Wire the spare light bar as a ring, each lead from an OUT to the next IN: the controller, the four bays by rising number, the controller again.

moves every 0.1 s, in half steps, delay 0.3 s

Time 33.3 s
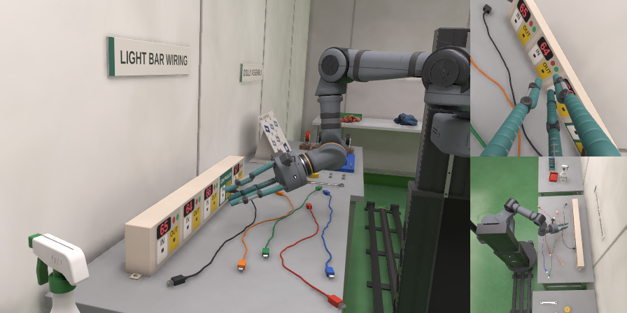C512 R501582523410540482461408491030e568494537

R481500390500476500500
R479500392500476500500
R481504392500476500500
R481514392500476500500
R481524392498476500500
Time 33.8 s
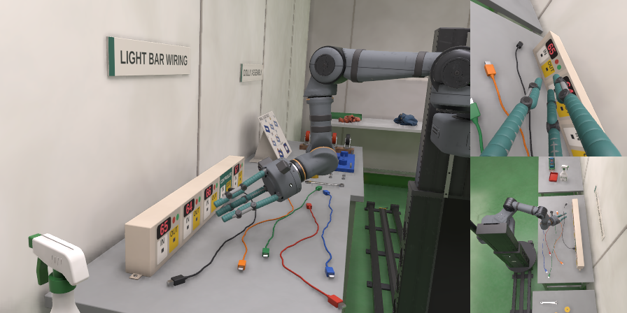C512 R495583494416539462464408483030e560494522

R483534405498478500500
R487538425500482500500
R492532455500490500500
R497520480500496500500
R499510496
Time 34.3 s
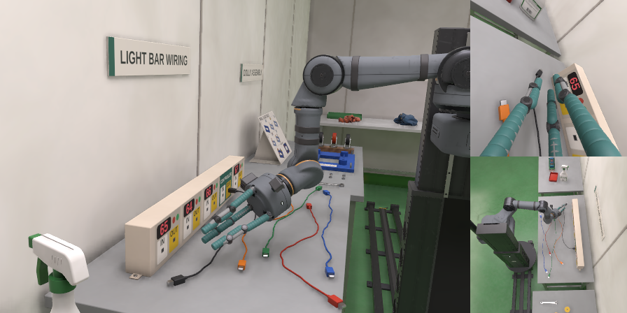C512 R490588468426539446468408477030e552500505

hold
hold
hold
R484500493
R471502483
R461508476502502500500
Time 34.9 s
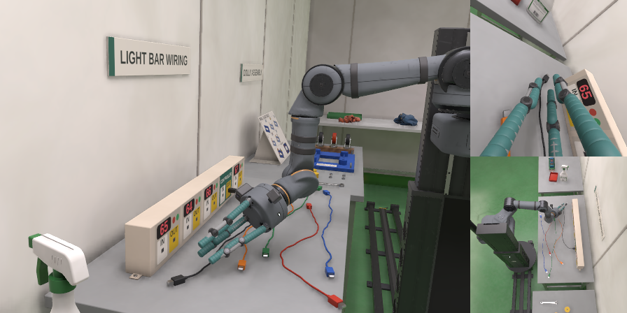C512 R489593461428539442470408476030e551506501

R462514478
R471520483
R482526491
R491528495
R498526498
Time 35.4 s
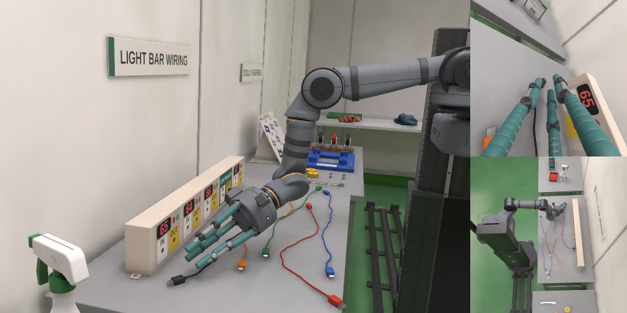C512 R482594457428539443469408475030e550508496

R500520500
R500514502
R500508502
hold
hold
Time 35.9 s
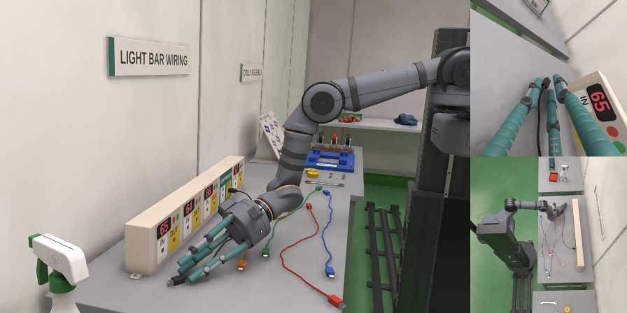C512 R479601455428539443469408475030e550515494

R496504499
R493502495
R491502494
R488502492500502500500
R493502493
R495502495500500500480
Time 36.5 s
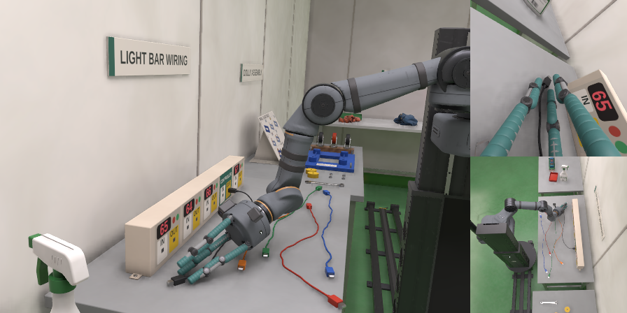C512 R479601455428539443469408475030e550516494

hold
hold
hold
hold
hold
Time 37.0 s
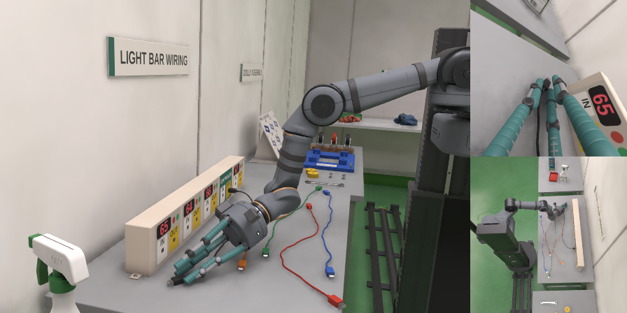C512 R477601454428539443469408476021e550517493

hold
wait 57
R500482500
R500462502500502500500
R501438508500506500500
R507428515500510500500
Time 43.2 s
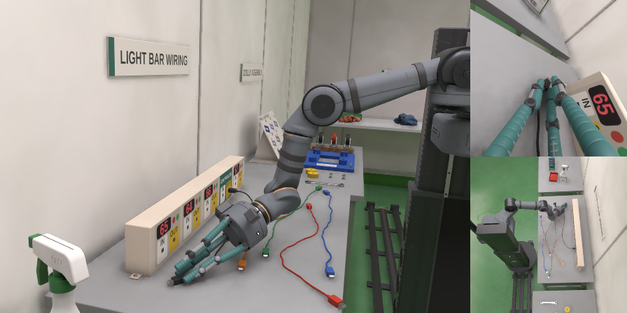C512 R478601454428539443469408476020e550517493

R510440533500518500500
R515464548500528502500
R516484558500534502500
R516498558500536500500
R517502560500536500500
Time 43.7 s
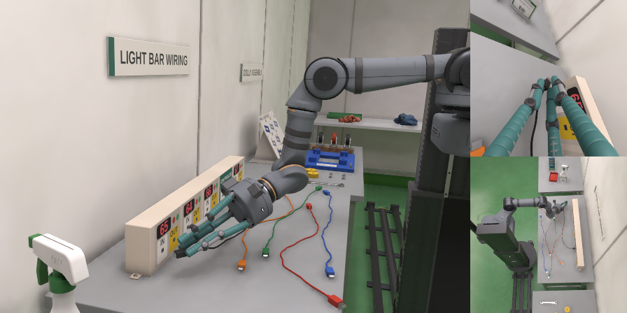C512 R479587458423540450466408478020e550500492

R517502562500536500500
R517500562500538500500
R517500560500538500500
R515502560500538502500
R509506563502536502500
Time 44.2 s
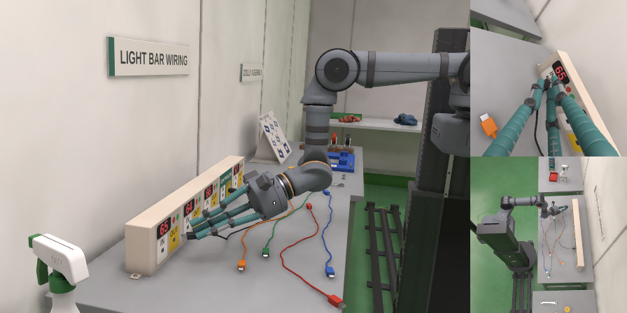C512 R484585474411540476462408490020e556497490

R505514564502538500500
R503522564500538500500
R501528555500532500500
R500532545500526500500
R499526527500516500500
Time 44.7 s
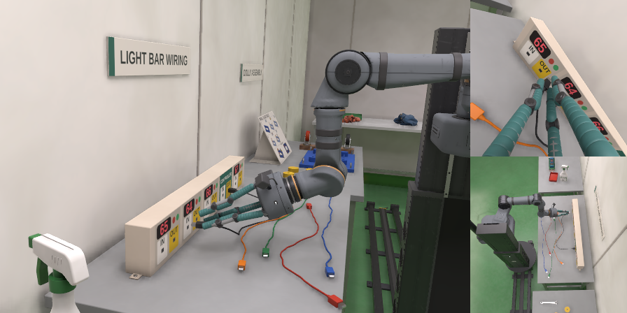C512 R487586491408539507461408503020e560498484

R498516513500508500500
hold
R498502500
hold
R500502500
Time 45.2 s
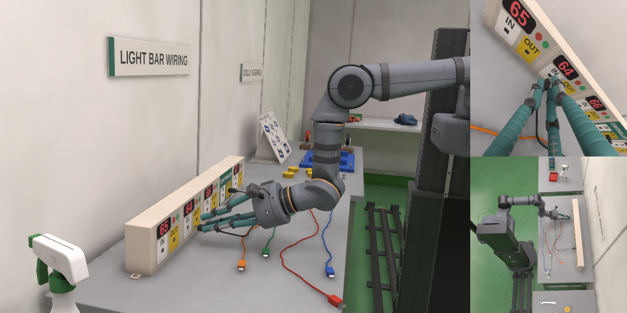C512 R487593501412539526462408510020e560505480

hold
hold
hold
hold
hold
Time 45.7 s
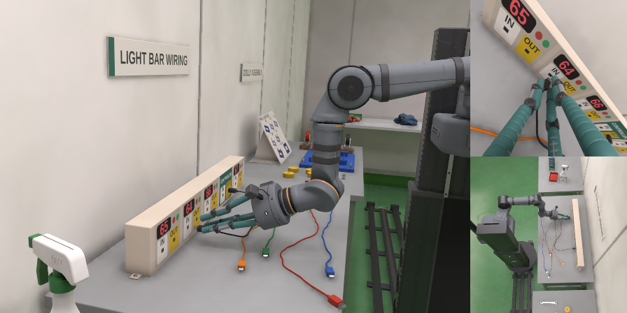C512 R487593501412539526462408511020e560506480

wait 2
R494500501
R490500502500498498500
R486502502
R484500501
R486500502
R489500504
R493500507
R497500509
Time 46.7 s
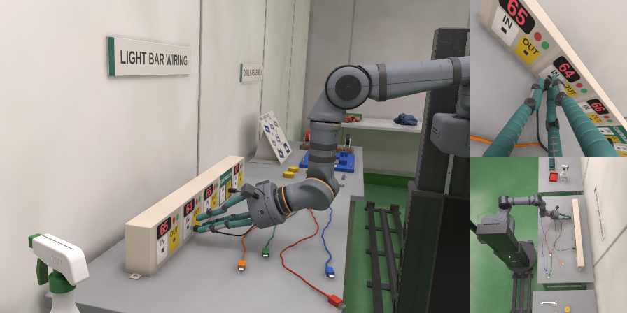C512 R484593502412540525461408510020e559506481

R495500507
R490500504
R484500503
R481500505
R481500507
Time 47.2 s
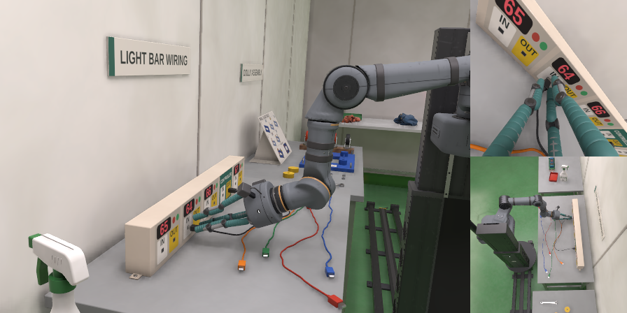C512 R482593502412540524461408510020e558506482

R483500507
R479500508
hold
R477500508
R479500508
